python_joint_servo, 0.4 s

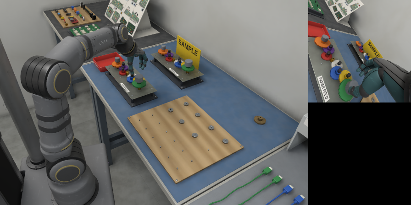R joints -8 -2 44 102 -13 44 23, 342 346 125, 0 0 -100, 81 59 0, 40, tips 13 12 104, 20 67 105, 5 64 105. Torso joints 362. Base. Camera 179 -505 669, 20 74 -64, 97 -25 1
arm.servo_j([-0.143, -0.030, 0.770, 1.780, -0.220, 0.772, 0.398])
arm.gripper.move(0.040)
arm.move_thumb(0.013, 0.012, 0.104)
arm.move_index(0.020, 0.067, 0.105)
arm.move_middle(0.005, 0.064, 0.105)
torso.move(0.362)
base.move(0.000, 0.000, 0.000)

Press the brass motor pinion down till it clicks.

arm.servo_j([-0.143, -0.031, 0.770, 1.780, -0.220, 0.771, 0.398])
arm.gripper.move(0.060)
arm.move_thumb(0.012, -0.010, 0.103)
arm.move_index(0.013, 0.089, 0.104)
arm.move_middle(0.005, 0.036, 0.065)
